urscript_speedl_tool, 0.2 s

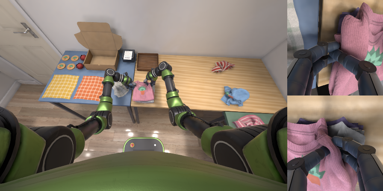R 49 794 510, -14 99 0, 99 14 0, 0, tips 0 -12 143, 12 2 146, -12 4 146. L -87 806 485, 42 91 -1, 91 -42 0, 0, tips 0 -2 141, 12 -1 144, -12 -1 144. Base. Head 0 63. Camera 852, 0 89 45, 100 0 0

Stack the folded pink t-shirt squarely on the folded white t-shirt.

speedl(in_tool([0.000, -0.005, -0.031, 0.00, 0.00, 0.00]), a=5) # right
rq_move(255) # right
set_thumb([0.000, 0.000, 0.000]) # right
set_index([0.000, 0.000, 0.000]) # right
set_middle([0.000, 0.000, 0.000]) # right
speedl(in_tool([-0.001, 0.004, 0.000, 0.00, 0.00, 0.00]), a=5) # left
rq_move(255) # left
set_thumb([0.000, 0.000, 0.000]) # left
set_index([0.000, 0.000, 0.000]) # left
set_middle([0.000, 0.000, 0.000]) # left
set_base([0.000, 0.000, 0.00])
set_head([0.00, 0.00])
